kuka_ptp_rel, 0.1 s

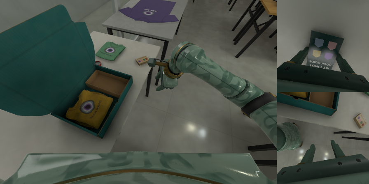R joints 56 33 -56 120 93 -116 15, 446 -96 158, 25 24 -94, 96 0 26, 52. L joints 33 57 -25 65 92 -99 -86, 441 567 14, 0 1 -100, -95 31 0, 90. Torso joints 342. Base. Head 0 57. Camera 134 0 565, 54 0 -84, 0 -100 0

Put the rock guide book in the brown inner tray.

L: PTP_REL {A1 0.16, A2 -0.12, A3 -0.08, A4 -0.20, A5 -0.04, A6 -0.13, A7 -0.02}
L: GRIP(87.3)
